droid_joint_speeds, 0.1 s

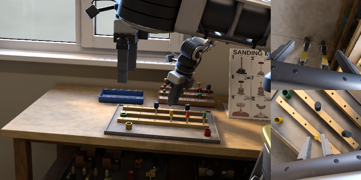R joints 46 92 -78 132 -131 63 -94, 306 -383 107, 25 -16 -95, -53 -85 0, 24. L joints 101 27 -86 104 -79 96 -102, 398 64 314, 0 0 -100, 0 -100 0, 110. Torso joints 461. Base. Camera 261 846 502, 14 -95 -28, -99 -16 4

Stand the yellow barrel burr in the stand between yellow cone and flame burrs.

[0.01, -0.04, 0.01, -0.03, 0.02, 0.02, -0.02, 0.78, -0.01, -0.01, -0.01, -0.05, -0.01, 0.00, -0.04, 0.00, 0.000, 0.007, 0.000, 0.00]
